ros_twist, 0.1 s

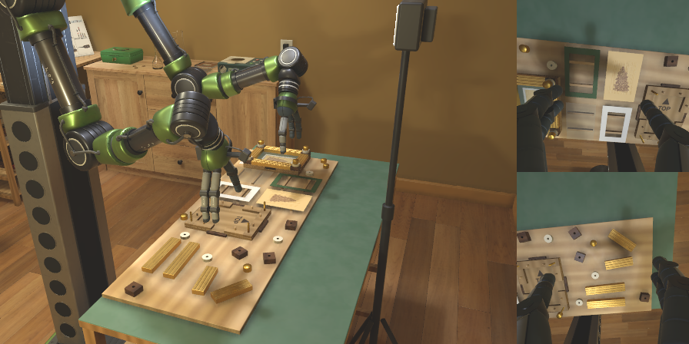R 547 -287 1036, 14 -2 -99, -10 -99 0, 126, tips 0 -75 146, 12 74 147, -12 74 147. L 600 160 1013, 6 0 -100, -10 -100 0, 106, tips 0 61 148, 12 -62 148, -12 -62 148. Camera 888 -1212 1572, -25 87 -43, 96 27 -1

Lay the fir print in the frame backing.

right_twist: {linear: {x: 0.000, y: 0.000, z: 0.000}, angular: {x: 0.00, y: 0.00, z: 0.00}}
right_gripper: {position: 0.126}
right_thumb: {thumb_x: 0.000, thumb_y: 0.000, thumb_z: 0.000}
right_index: {index_x: 0.000, index_y: 0.000, index_z: 0.000}
right_middle: {middle_x: 0.000, middle_y: 0.000, middle_z: 0.000}
left_twist: {linear: {x: 0.007, y: -0.106, z: -0.222}, angular: {x: 0.01, y: 0.06, z: 0.00}}
left_gripper: {position: 0.112}
left_thumb: {thumb_x: 0.000, thumb_y: -0.041, thumb_z: 0.005}
left_index: {index_x: 0.000, index_y: 0.020, index_z: 0.003}
left_middle: {middle_x: 0.000, middle_y: 0.020, middle_z: 0.003}
